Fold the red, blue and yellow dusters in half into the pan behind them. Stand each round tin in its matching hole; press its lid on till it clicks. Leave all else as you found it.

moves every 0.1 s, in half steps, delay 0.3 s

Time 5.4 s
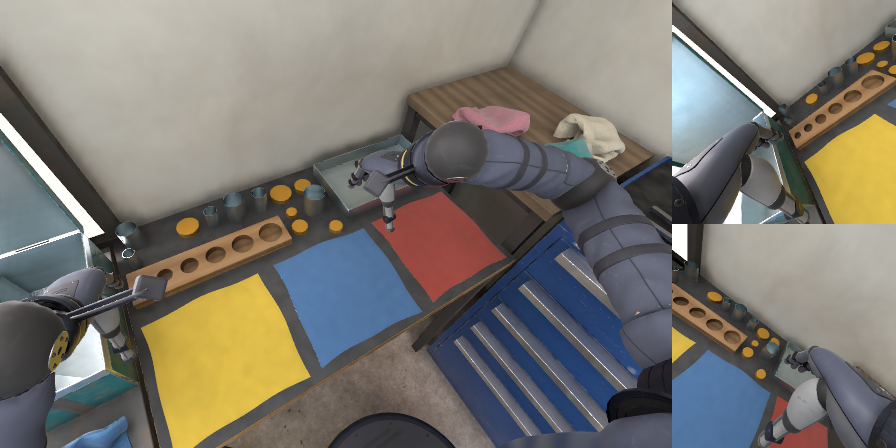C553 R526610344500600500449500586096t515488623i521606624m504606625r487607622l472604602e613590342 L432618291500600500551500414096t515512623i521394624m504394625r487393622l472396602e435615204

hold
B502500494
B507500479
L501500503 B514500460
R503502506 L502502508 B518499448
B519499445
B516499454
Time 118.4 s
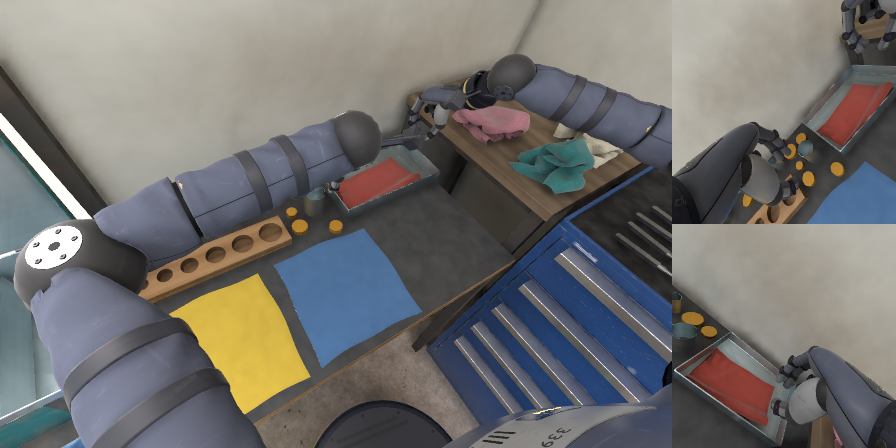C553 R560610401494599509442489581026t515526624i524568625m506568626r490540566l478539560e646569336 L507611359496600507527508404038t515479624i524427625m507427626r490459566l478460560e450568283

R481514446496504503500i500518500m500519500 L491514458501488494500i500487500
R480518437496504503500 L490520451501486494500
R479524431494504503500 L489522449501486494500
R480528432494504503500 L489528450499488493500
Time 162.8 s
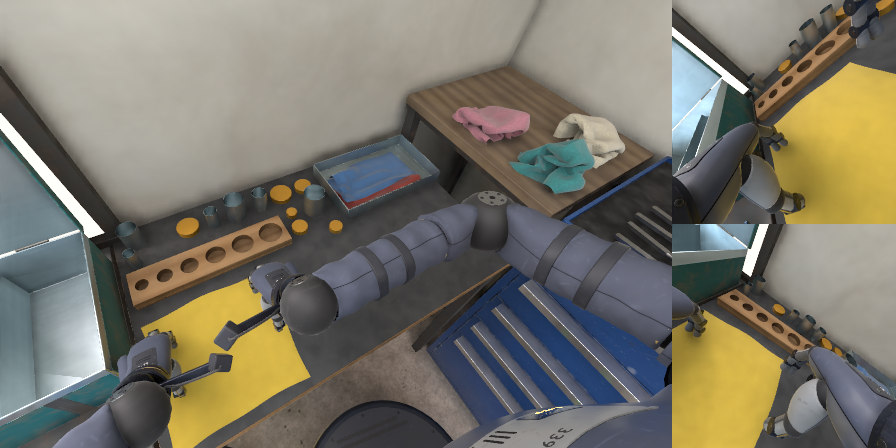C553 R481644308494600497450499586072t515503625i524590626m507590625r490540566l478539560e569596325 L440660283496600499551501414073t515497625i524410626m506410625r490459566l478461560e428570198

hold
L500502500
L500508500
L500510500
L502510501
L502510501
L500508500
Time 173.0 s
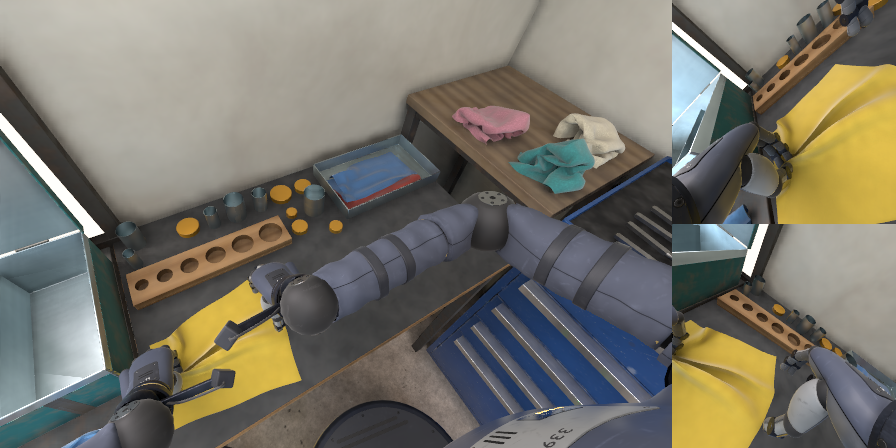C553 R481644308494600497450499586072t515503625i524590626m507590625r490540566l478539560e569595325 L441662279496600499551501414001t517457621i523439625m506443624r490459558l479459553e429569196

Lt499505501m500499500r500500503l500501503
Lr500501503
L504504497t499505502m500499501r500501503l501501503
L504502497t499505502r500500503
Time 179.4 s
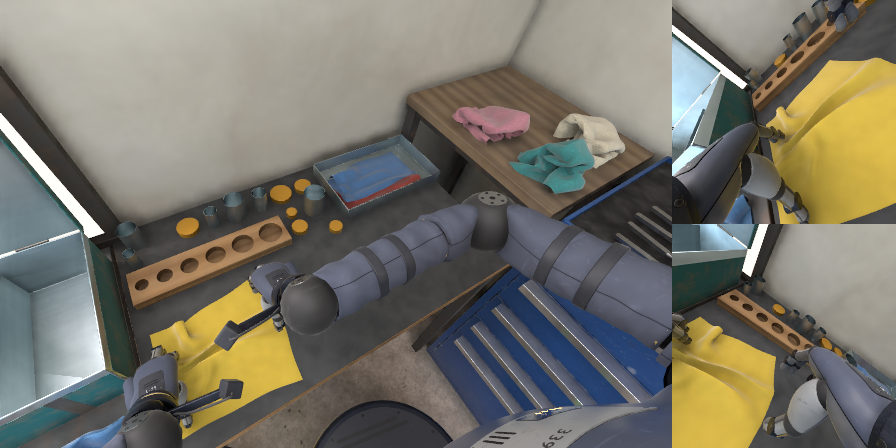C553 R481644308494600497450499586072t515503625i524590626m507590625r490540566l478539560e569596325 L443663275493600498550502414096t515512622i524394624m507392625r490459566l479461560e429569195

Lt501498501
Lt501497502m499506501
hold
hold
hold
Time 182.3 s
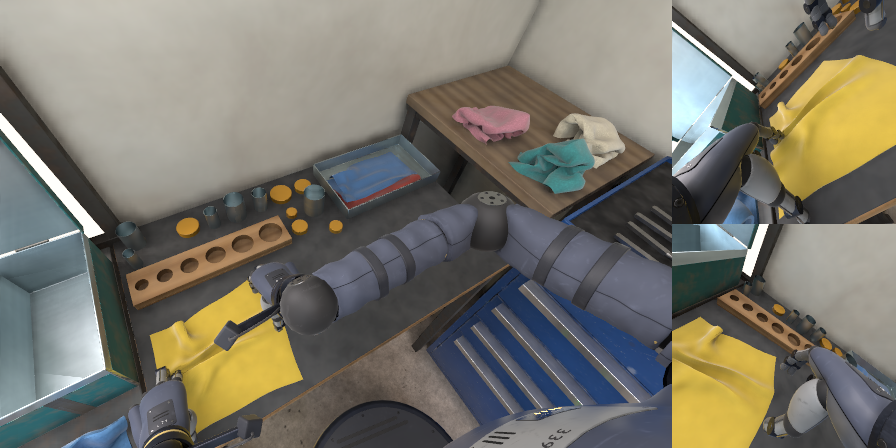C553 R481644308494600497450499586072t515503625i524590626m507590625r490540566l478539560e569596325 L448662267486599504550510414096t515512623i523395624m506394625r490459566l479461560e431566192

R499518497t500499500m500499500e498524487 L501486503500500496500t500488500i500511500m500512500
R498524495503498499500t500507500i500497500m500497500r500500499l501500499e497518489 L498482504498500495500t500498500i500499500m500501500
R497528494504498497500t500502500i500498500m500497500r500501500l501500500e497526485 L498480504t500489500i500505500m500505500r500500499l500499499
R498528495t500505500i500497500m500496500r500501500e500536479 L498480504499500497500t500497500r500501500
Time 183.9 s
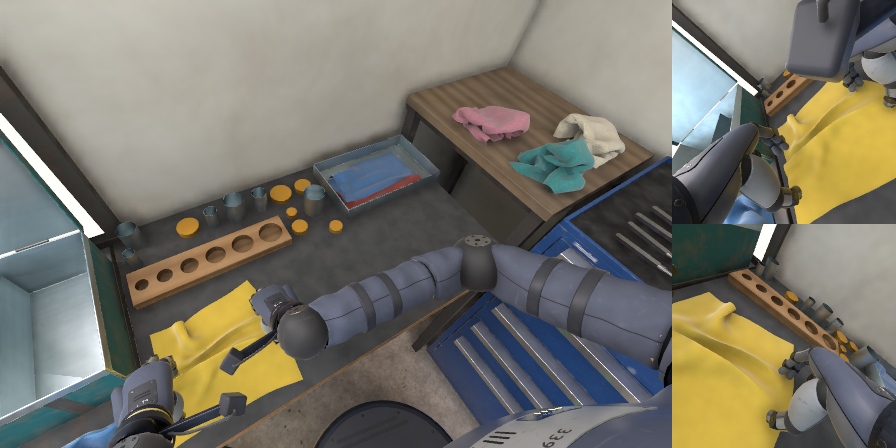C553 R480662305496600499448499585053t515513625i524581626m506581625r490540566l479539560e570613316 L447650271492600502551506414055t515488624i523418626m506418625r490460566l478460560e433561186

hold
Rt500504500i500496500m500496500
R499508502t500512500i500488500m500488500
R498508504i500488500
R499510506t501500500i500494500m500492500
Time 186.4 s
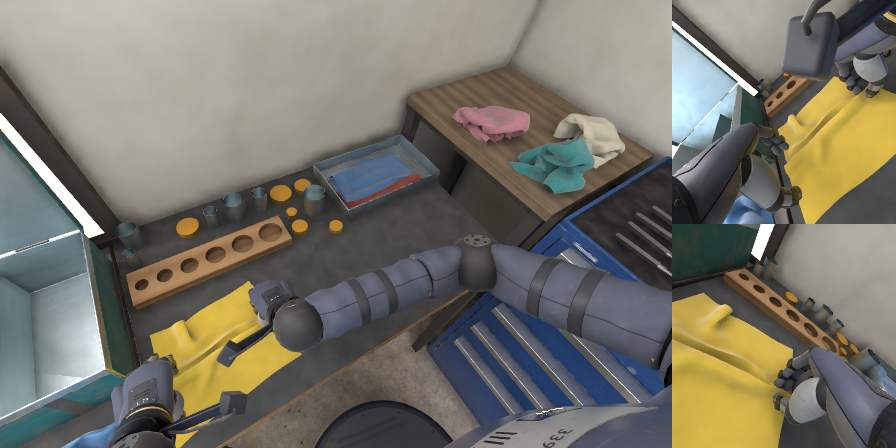C553 R478662308496600500448498586006t516536623i523555625m506559624r490541562l478540557e569612316 L447650271492600502551506414055t515488624i523418626m506418625r490460566l478460560e433561186

Rr500500497l500500498
R501502498i498493498l500500498
Rt501513496i498492498m499494498r500501498l500501498
R500502500r500501498l500501498
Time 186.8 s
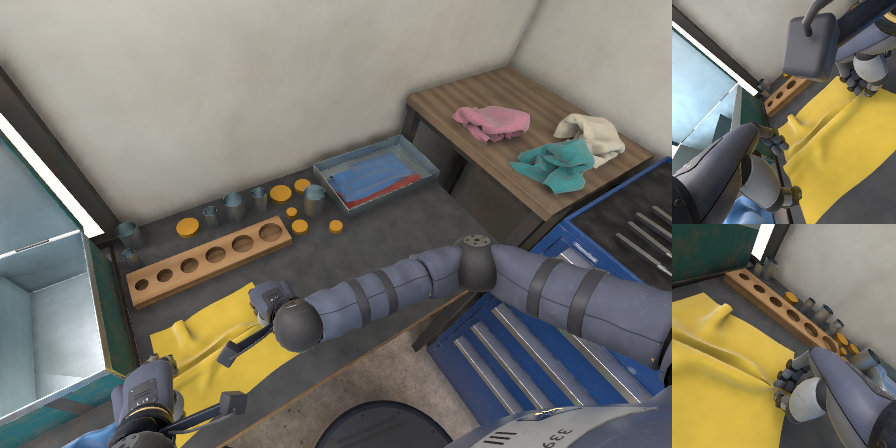C553 R478663308496600499448498585001t516539622i524553624m506556623r490541559l479540554e569612316 L447650271492600502551506414055t515488624i523418626m506418625r490460566l478460560e433561186

Rt501514495
Rt502515494i498491496m500493497r499501499l500501499
Rr499501499
hold
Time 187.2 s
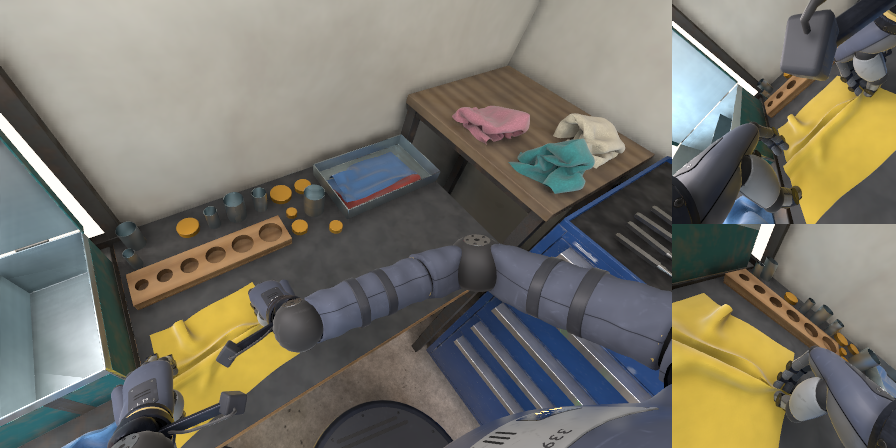C553 R478662308496600499448499585000t515539623i523553625m506555624r490542556l478542551e569612316 L447650271492600502551506414055t515488624i523418626m506418625r490460566l478460560e433561186

Ri498491497
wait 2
R502500501
R503496499t502516494i498491496
R500492500i498490496m499493497
R500486500
R500484500
R500484500
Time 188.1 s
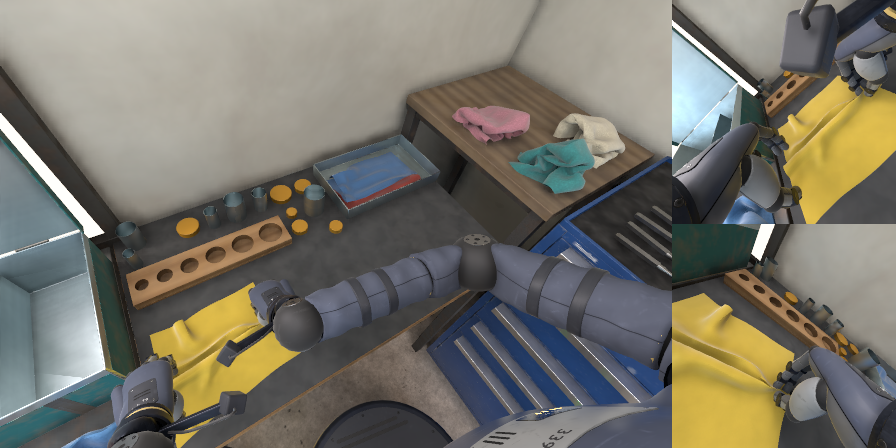C553 R478662308496600499448499585000t516538623i523552625m506554624r490543556l478542551e569612316 L446650271492600502551506414055t515488624i523418626m506418625r490460566l478460560e433561186

R500486500
R500486500
R500486500
R500486500
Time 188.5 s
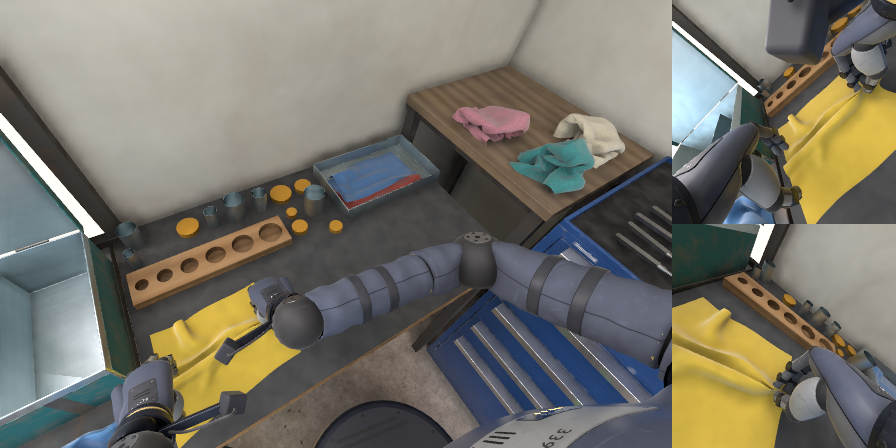C553 R478659308496600499448499585000t515538623i524552625m505554624r490543556l478542551e569611317 L446650271492600502551506414055t515488624i523418626m506418625r490460566l478460560e433561186

R500488500
R500492500
R502496501
hold
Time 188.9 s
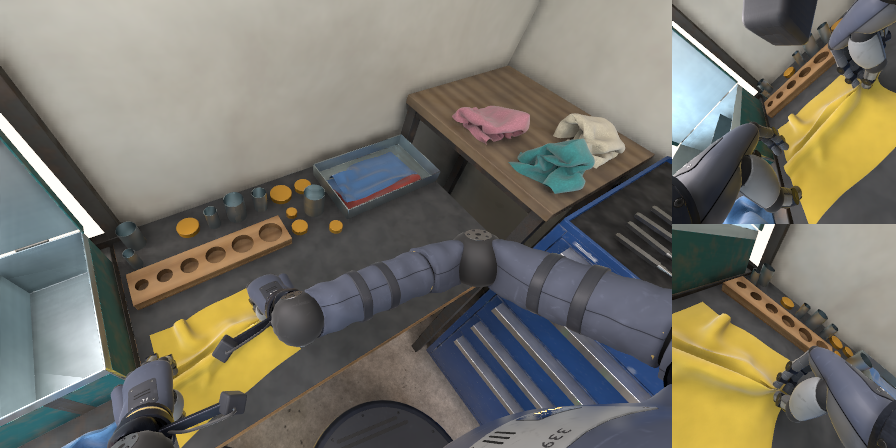C553 R478656308496600499448499585000t515538623i524552625m505554624r490543556l478542551e569610317 L446650271492600502551506414055t515488624i523418626m506418625r490460566l478460560e433561186

hold
hold
R500498500
R500494500
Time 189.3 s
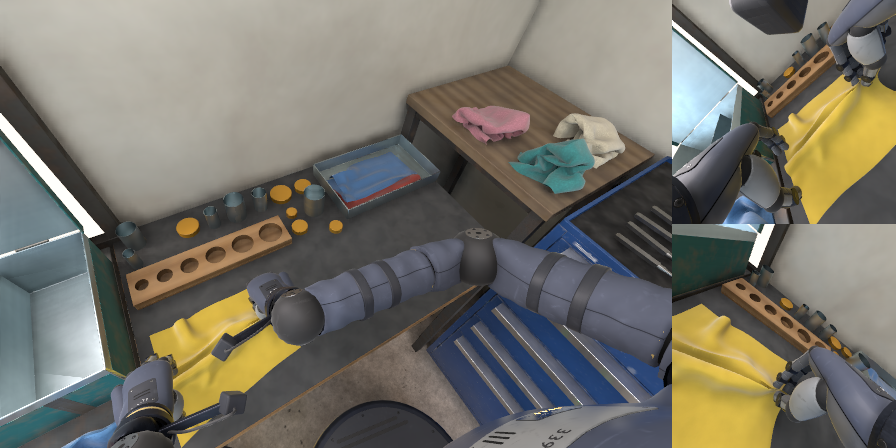C553 R478655308496600499448499585000t515538623i524552625m505554624r490543556l478542551e569610317 L446650271492600502551506414055t515488624i523418626m506418625r490460566l478460560e433561186

R501488498
R504482497
R504478497e500486509
R505478498
R505478498
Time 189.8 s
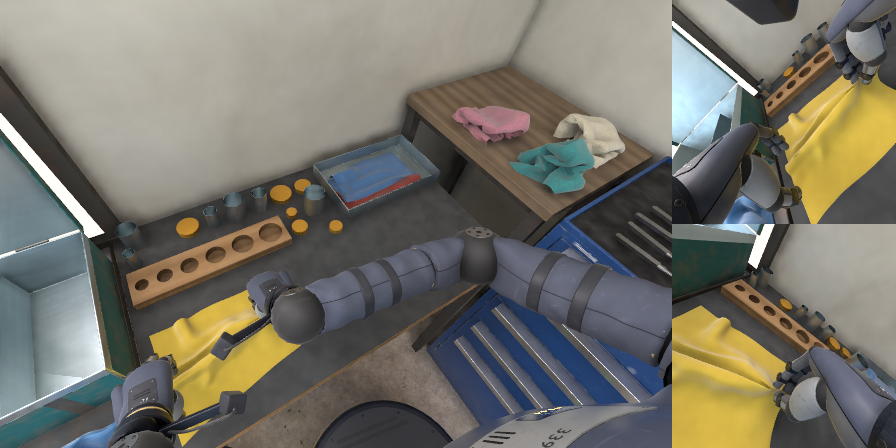C553 R479653308496600499448499585000t515538623i524552625m505554624r490543556l478542551e569609318 L446650271492600502551506414055t515488624i523418626m506418625r490460566l478460560e433561186

R505478498
R506476497
R506476497499500502500
R506478497e501486510
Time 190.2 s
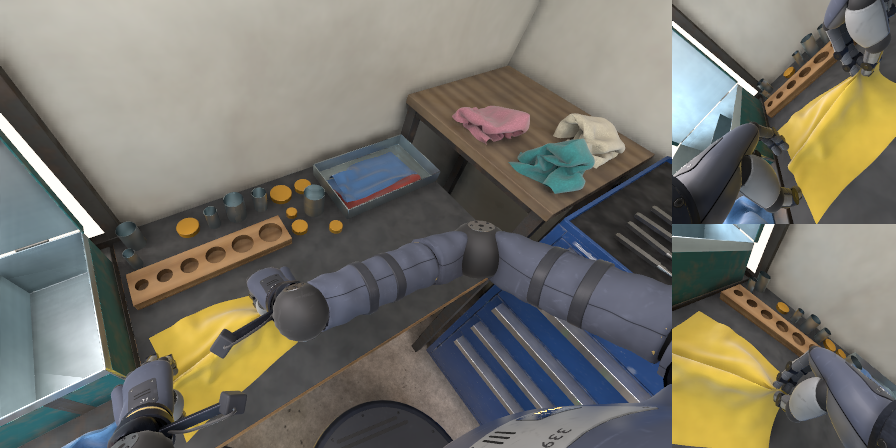C553 R480648308496600499448499585000t515538623i524552625m505554624r490543556l478542551e569607319 L446650271492600502551506414055t515488624i523418626m506418625r490460566l478460560e433561186

R508478498499502502500e502480513
R507480495496502503500e502480513
R506484497496502503500e502480513
R505488498t502517494
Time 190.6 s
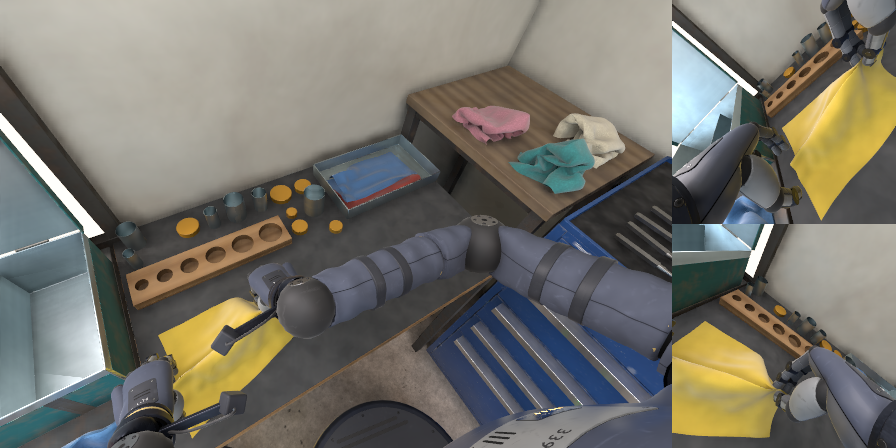C553 R481643307495600499449498586000t515538623i524552625m505554624r490543556l478542551e569604321 L446650271492600502551506414055t515488624i523418626m506418625r490460566l478460560e433561186

R504492497
hold
Rm500493497
Ri497490496
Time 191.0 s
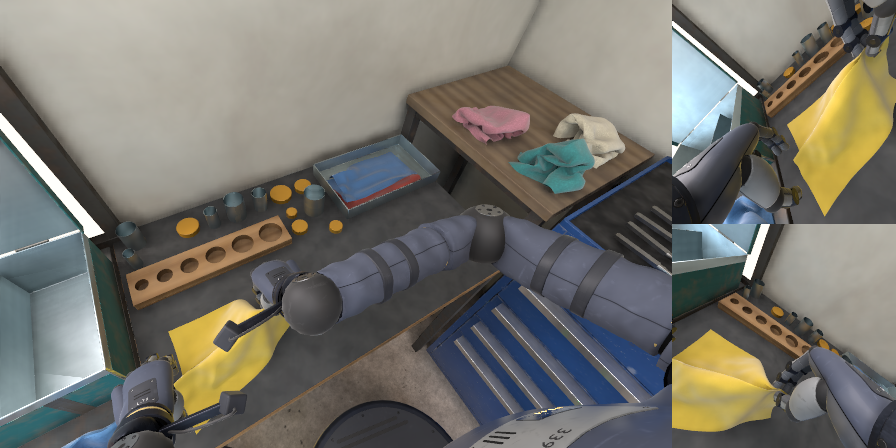C553 R482640306494600497449499586000t515539623i524552625m505554624r490543556l478542551e570601323 L447650271492600502551506414055t515488624i523418626m506418625r490460566l478460560e433561186

hold
hold
hold
hold
L502500501503500499500t500505500i500495500m500495500
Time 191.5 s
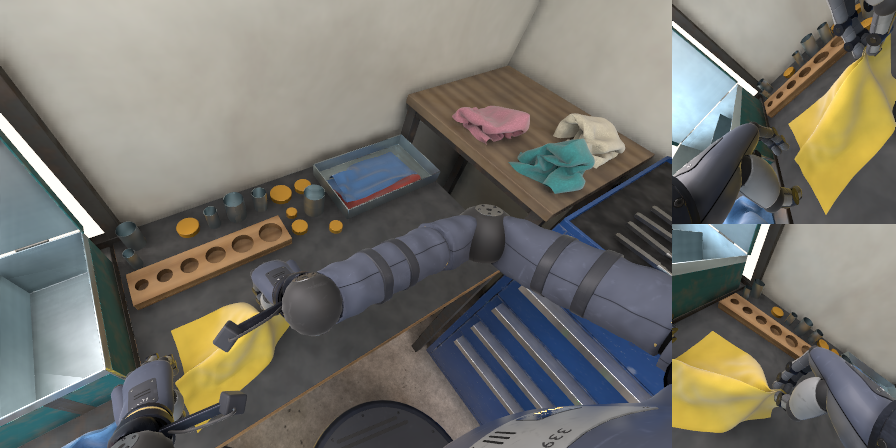C553 R482640306494600497449499586000t514539623i524552625m506553624r490543556l478542551e570601323 L446650271492600502551506414055t515488624i523418626m506418625r490460566l478460560e433561186

L505500503508500502500t500506500m500494500
L510502508515500506500
L513504509519502506500
L515508510523502508500
L515510510523500508500
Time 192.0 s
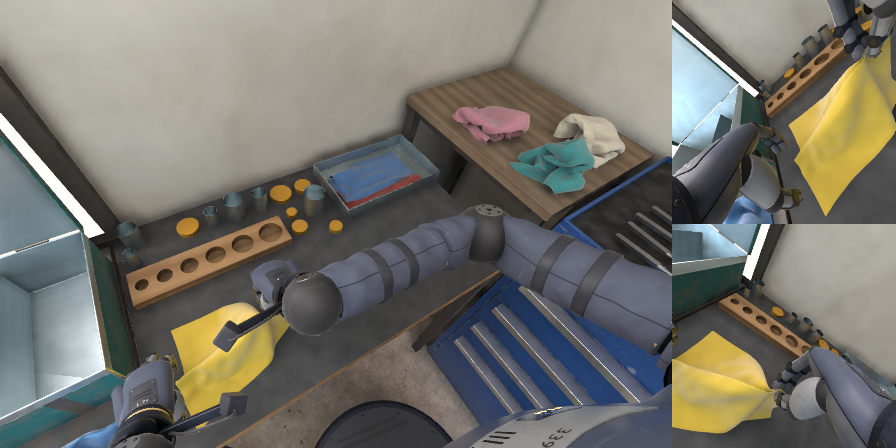C553 R482640306494600497449499586000t514539623i524552625m506553624r490543556l478542551e570601323 L447650272491599506551510414064t515492624i523414626m506414625r490460566l478460560e433561187

L513514509518500508500
L510516508515500506500
L507516504510500503500
L504518502
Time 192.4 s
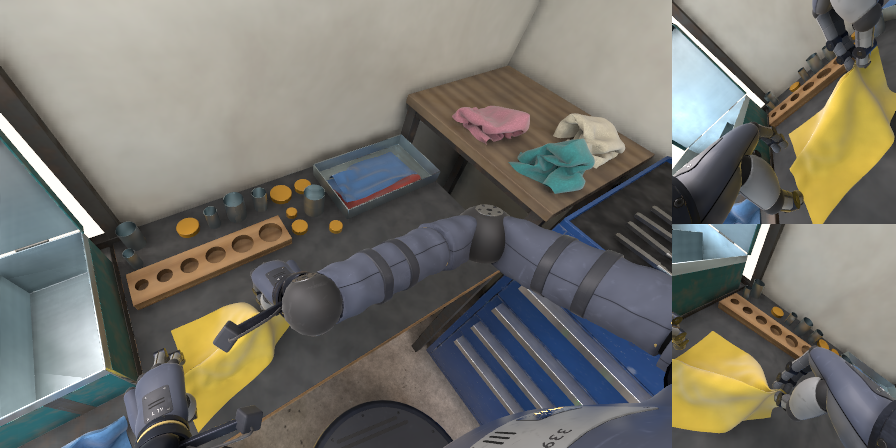C553 R482640306494600497449499586000t514539623i524552625m506553624r490543556l478542551e570601323 L450652275485596522549526417066t515494624i523413626m506412625r490460566l478460560e431565190

L502524501502500501500
L500526500
L500520500
L503510499
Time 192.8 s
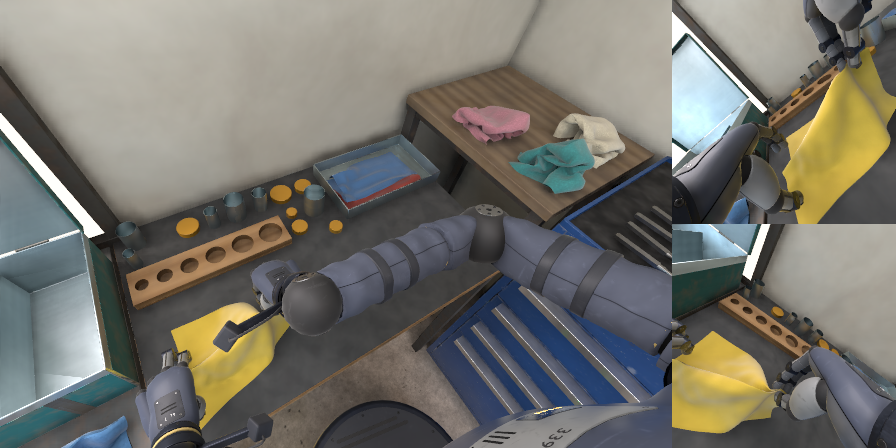C553 R482640306494600497449499586000t514539623i524552625m506553624r490543556l478542551e570601323 L451657276483594528548533419066t515494624i523413626m506412625r490460566l478460560e430569194

L502506496
L501506494
L503504490
L507504488
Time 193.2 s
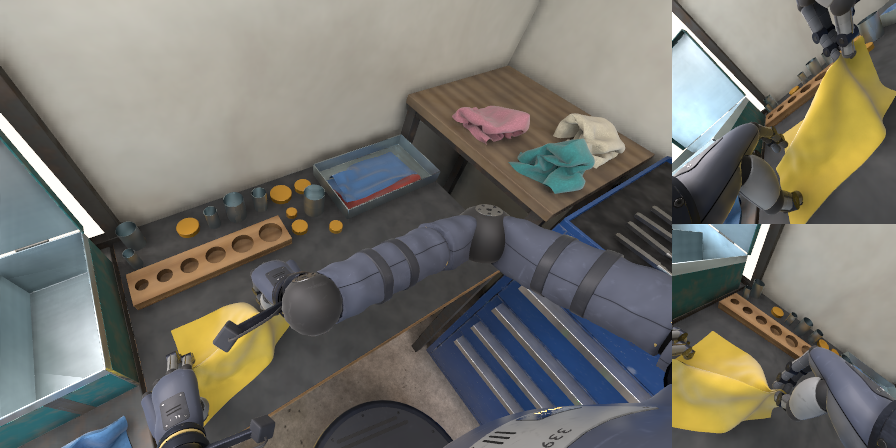C553 R482640306494600497449499586000t514539623i524552625m506553624r490543556l478542551e570601323 L451659276483594528548533419065t514492624i523413626m506412625r490460566l478460560e429571196

L508504486t501505500
L508502486t501507500
L509502484t501509500
L509502484t501510500
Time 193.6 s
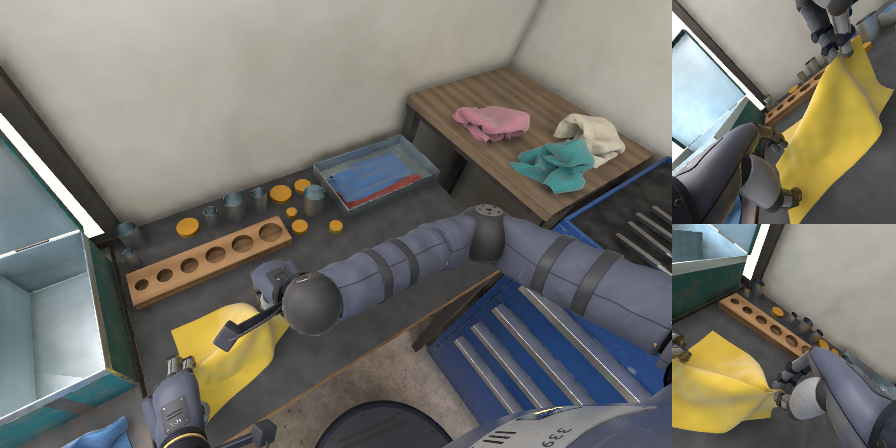C553 R482640306494600497449499586000t514539623i524552625m506553624r490543556l478542551e570601323 L452659274483594528548533419061t515488624i523413626m506412625r490460566l478460560e429571195

L508502486t501510500
L508502486t501511500
L509504484t500511500
L509504484
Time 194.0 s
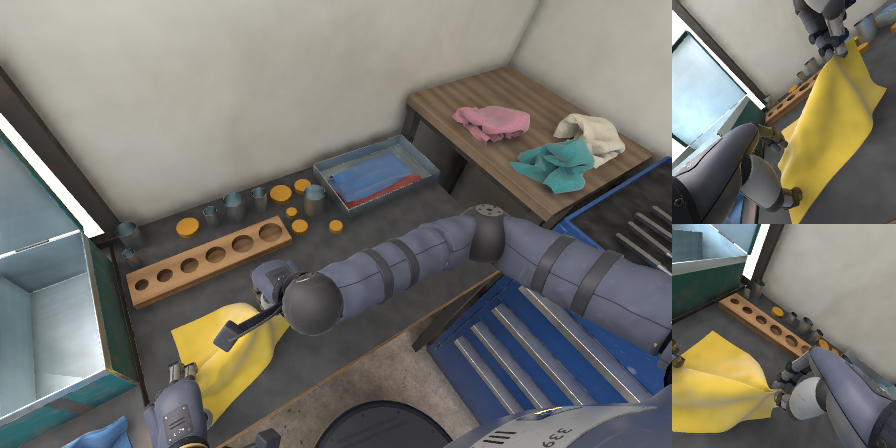C553 R482640306494600497449499586000t514539623i524552625m506553624r490543556l478542551e570601323 L454659271483594528548533419062t516490624i523413626m506412625r490460566l478460560e429570195

L508504486t500512499
L506504489
Lt500512499
Lt499512499
